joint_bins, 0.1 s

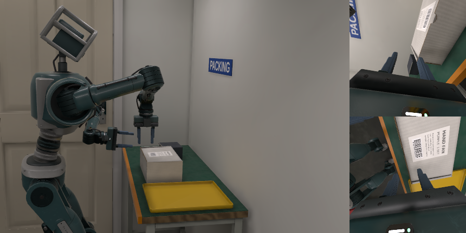R joints 110 15 -114 104 -75 68 0, 396 -14 182, 1 0 -100, 99 -13 1, 50. L joints 49 50 -117 137 -56 -94 13, 359 143 151, 99 -13 -9, -9 1 -100, 54. Torso joints 426. Base. Camera -26 -1606 594, 33 93 -17, 94 -33 3

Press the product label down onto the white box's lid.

131 132 128 135 128 128 131 138 128 128 128 128 128 128 128 139 128 128 128 128
